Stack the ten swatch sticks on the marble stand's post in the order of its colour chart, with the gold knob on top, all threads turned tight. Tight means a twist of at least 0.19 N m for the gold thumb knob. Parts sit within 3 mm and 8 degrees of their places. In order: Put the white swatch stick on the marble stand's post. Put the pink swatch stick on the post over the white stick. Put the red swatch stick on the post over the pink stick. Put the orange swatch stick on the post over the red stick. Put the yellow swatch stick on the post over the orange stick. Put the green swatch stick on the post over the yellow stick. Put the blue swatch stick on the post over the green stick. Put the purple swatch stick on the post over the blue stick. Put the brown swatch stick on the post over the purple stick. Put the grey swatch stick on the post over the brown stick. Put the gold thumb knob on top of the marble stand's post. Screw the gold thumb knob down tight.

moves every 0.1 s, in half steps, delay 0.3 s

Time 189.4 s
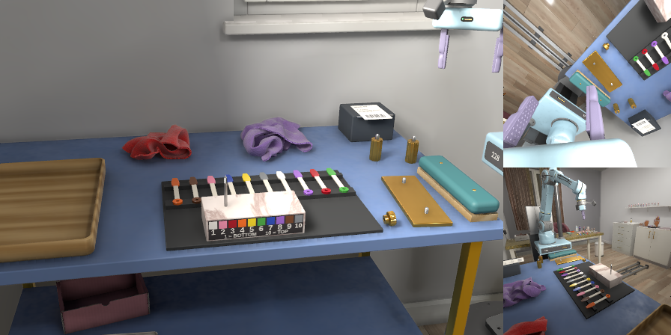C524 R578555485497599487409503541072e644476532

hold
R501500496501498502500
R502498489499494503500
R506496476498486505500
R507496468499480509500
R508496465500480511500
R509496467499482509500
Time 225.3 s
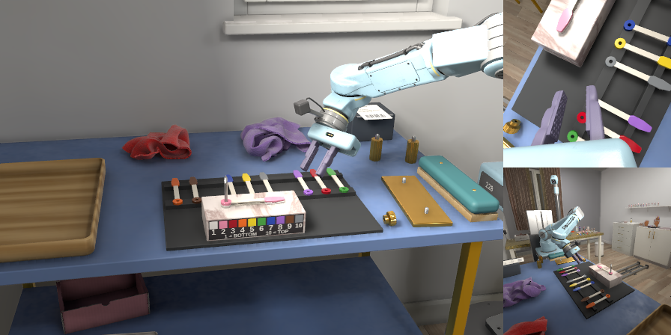C524 R526617514457574448422498563029e603545493

R523512515501480497500
R512508509499488498500
hold
hold
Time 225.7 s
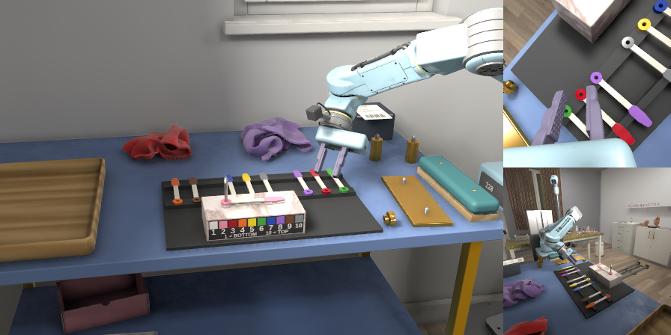C524 R533620519471575441410499544029e599546498

hold
R495512493
R491526486
R491534486
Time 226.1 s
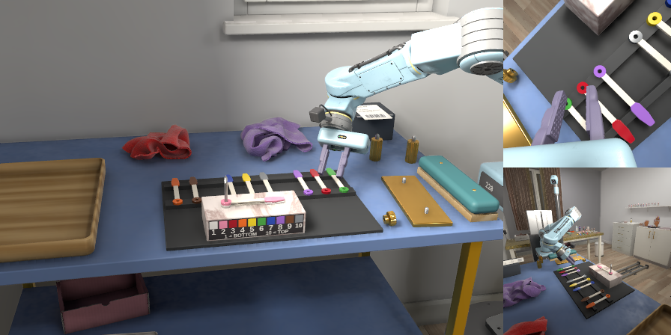C524 R534621520473575440408500540029e599546498

R495532491
R500522494
R505510496
hold
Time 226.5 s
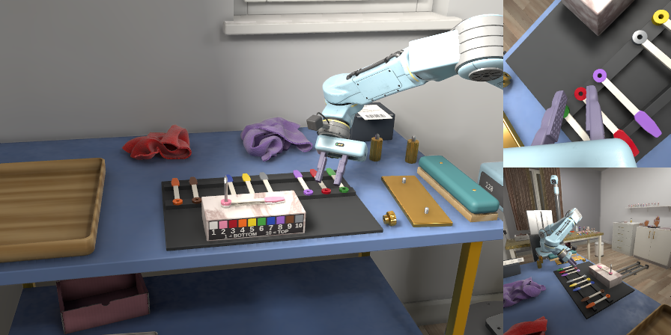C524 R533626518473575440408500540029e597551497

hold
R500500500500500500485
hold
hold
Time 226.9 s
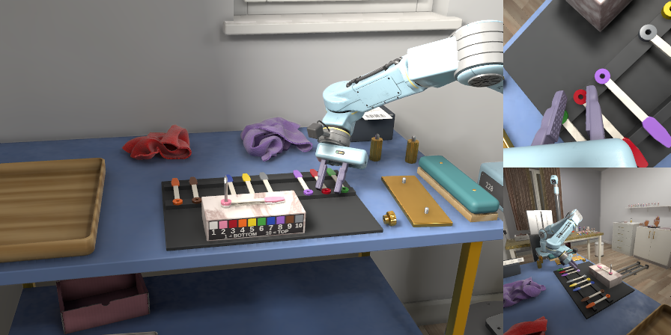C524 R533629517473575440409500540029e597551497

hold
hold
hold
R500500500500500500493
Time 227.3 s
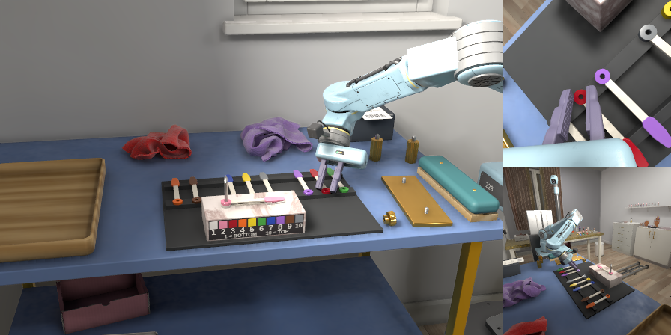C524 R533628517473575440409500540019e597551497

R500500500500500500504
hold
hold
hold
hold
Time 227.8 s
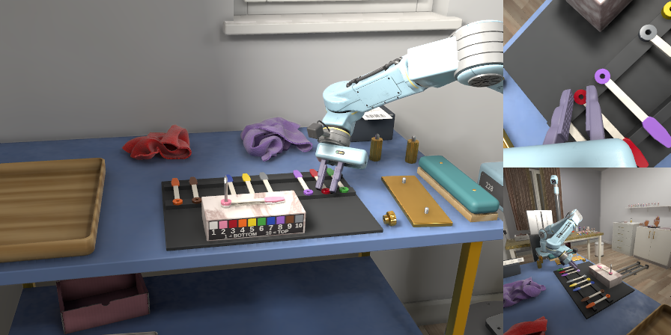C524 R533628517473575440409500540019e597551497

R497482499500502500500
R494464496500506500500
R483448487500516500500
R471442479500528500500e535476474
R464440473500534500500
R462440471500536500500
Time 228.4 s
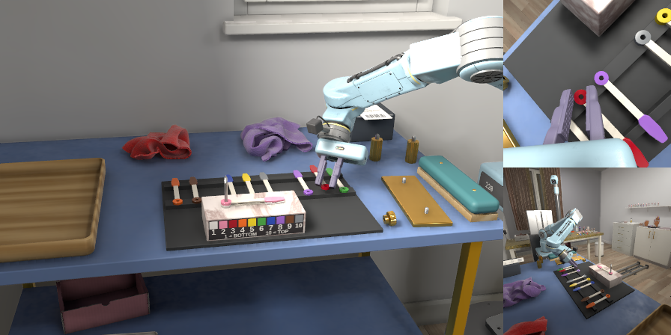C524 R532623516471575441410500544019e600547496

R461442474500538500500
R463448475500536500500
R463460475501536502500
R463470475501536502500
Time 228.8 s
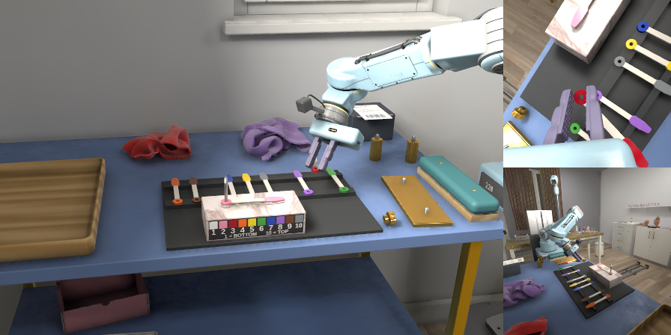C524 R524610511458576450424500565019e608543490

R464480473500536500500e517524466
R465488474500536500500
R463496473501538502500
R463500475501536502500
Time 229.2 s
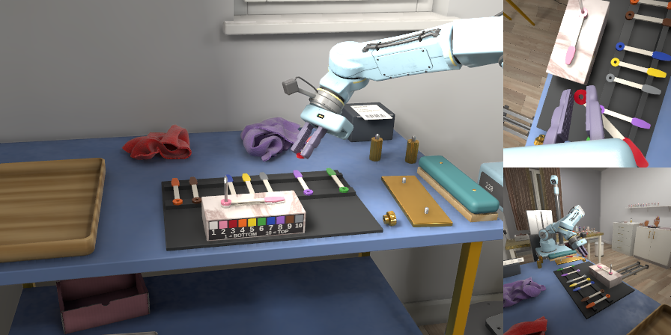C524 R516602505446576463444500583019e613545484

R465500474500536500500
R465500474500536500500
R466500476500538500500
R466500476500538500500
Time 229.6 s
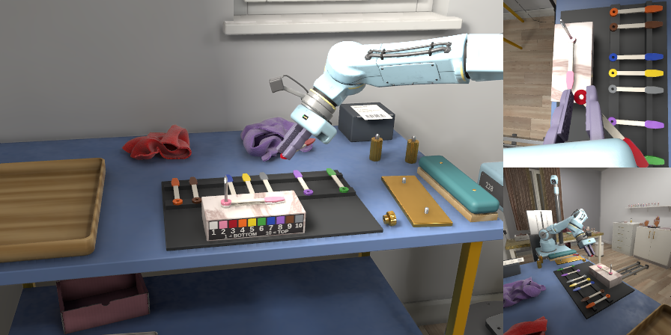C524 R508601500438576480469500595019e615552478

R465500474500536500500
R466502476500536500500
R468502476500536500500
R467500474500536500500
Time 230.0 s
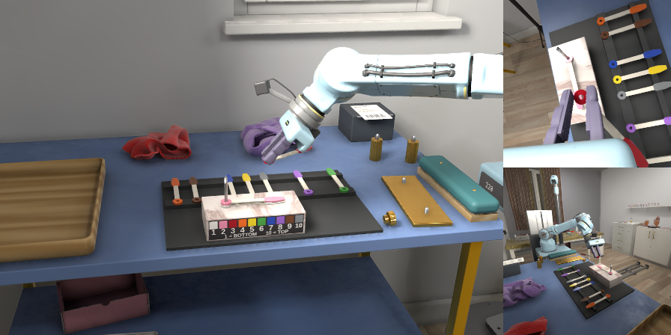C524 R502601495435576496494500600019e614558476

R468500476501536502500
R471500479499534503500
R479500482498526501500
R485500488500518500500
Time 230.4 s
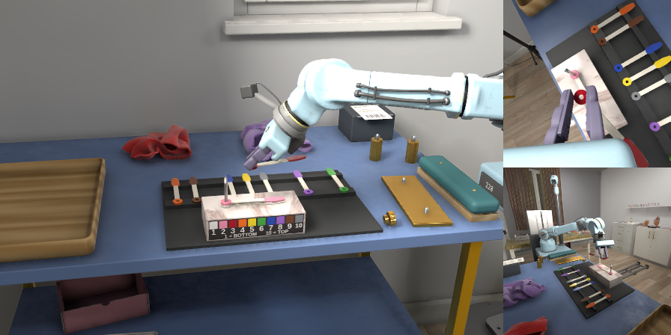C524 R495601489436576513520499598019e608568477

R492500495500510500500
hold
hold
hold
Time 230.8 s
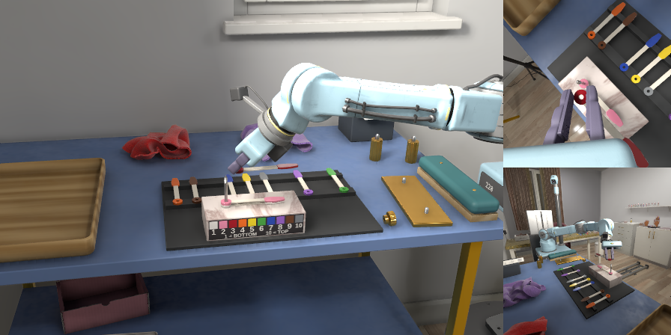C524 R489601485440575527540499592019e600573483

R483498506501502508500
R470498511503504514500
R474504510502502510500
R489506504
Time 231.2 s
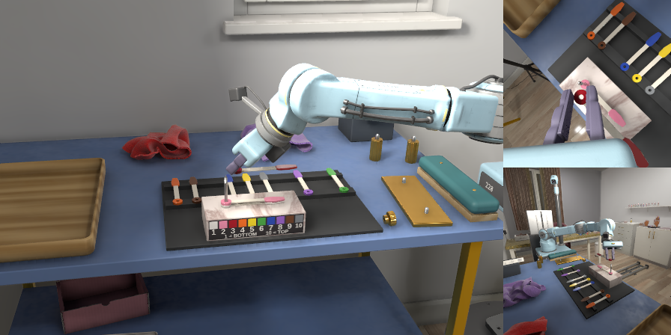C524 R488601486439574527541501591019e599574483

R498506501501500502500
R500510500
R501512497
R502516499
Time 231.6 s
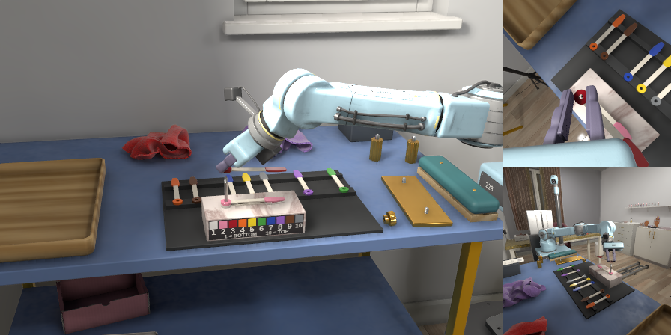C524 R485602487436571529542502591019e597576485

R502526499
R500532500
R501542502498500494500
R499536503497500492500
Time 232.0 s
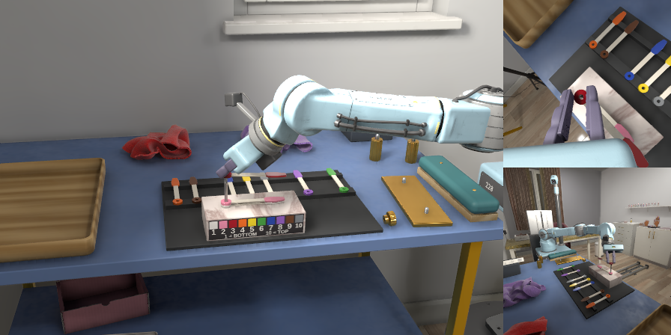C524 R485605487435570529542502591019e598578484

R499534503497500492500
R501534502
R501524502
R501512504
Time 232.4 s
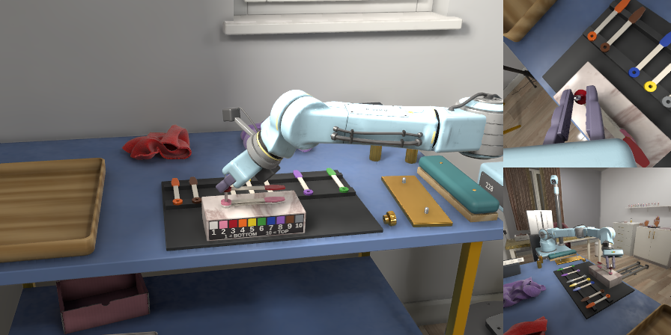C524 R484613487438573527542502591019e597581485

hold
hold
R501500504502500499510
hold
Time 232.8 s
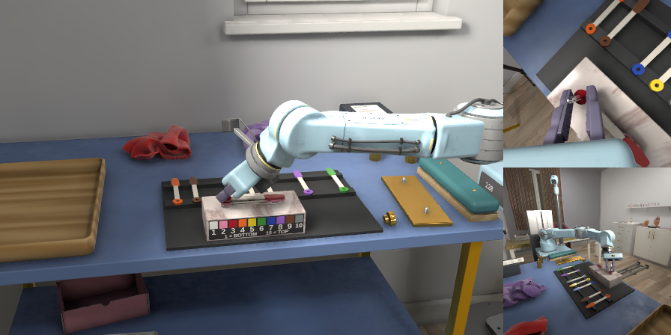C524 R485616487438574527542502591019e597583484

R500500500
hold
hold
R501498504
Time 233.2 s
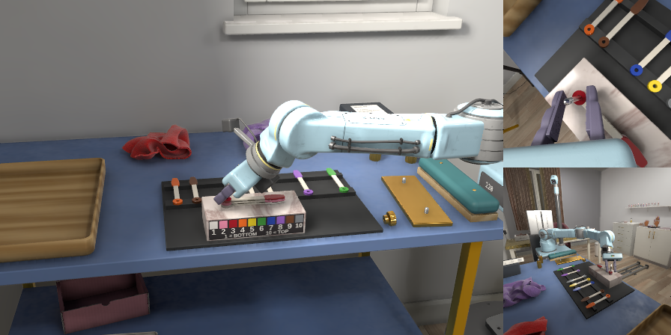C524 R485616487438574528542501591029e597583484

R502494506
R504482501498498501500
R507466495499492503500
R514446491500482506500
